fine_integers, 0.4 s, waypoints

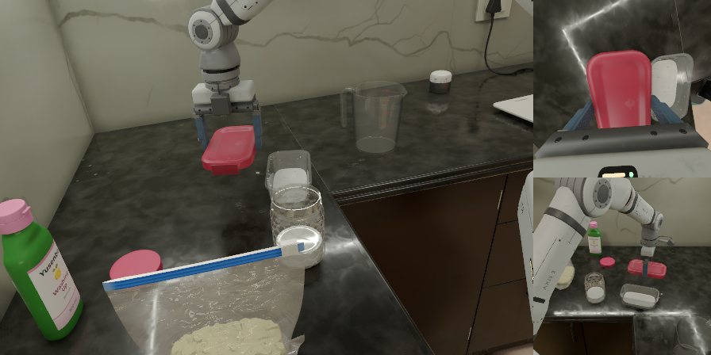R 689 -11 958, 1 0 -100, -95 -32 0, 97. Camera 295 608 1286, 40 -77 -50, -91 -41 -10
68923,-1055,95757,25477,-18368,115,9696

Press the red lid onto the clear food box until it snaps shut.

67700,-1777,95659,25861,-17840,67,8735
